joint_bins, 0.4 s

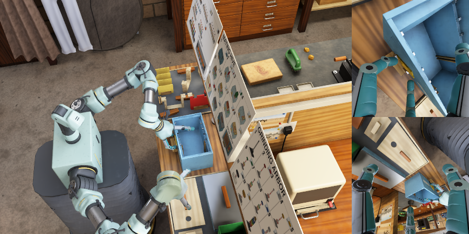R joints 133 61 -99 93 -97 122 69, 440 -322 229, 14 34 -93, -34 90 28, 142, tips 0 -82 147, 71 41 147, -71 41 147. L joints 109 17 -90 117 -137 114 64, 477 19 78, 47 3 -88, 88 3 47, 106, tips 0 101 137, 34 -20 146, -37 -21 146. Torso joints 233. Base. Camera 414 -936 1527, 5 60 -80, 98 -16 -7

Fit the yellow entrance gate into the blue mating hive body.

128 128 128 128 128 128 128 255 128 128 128 128 128 128 128 128 128 143 105 106 110 135 141 106 189 128 129 127 128 128 128 130 129 128 128 128 128 128
